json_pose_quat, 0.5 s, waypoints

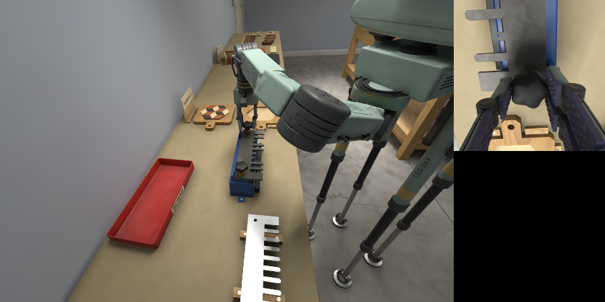R 498 -259 135, 0 0 -100, 83 -55 0, 36. Base. Camera 776 344 565, -22 -73 -65, -93 36 -8
{"arm": {"position": [0.498, -0.259, 0.135], "rotation": [0.001, 0.881, 0.473, -0.002], "gripper": 0.036}, "base": [0.000, 0.000, 0.000]}

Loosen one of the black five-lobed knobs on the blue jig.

{"arm": {"rotation": [0.000, 0.876, 0.482, -0.001], "gripper": 0.047}}
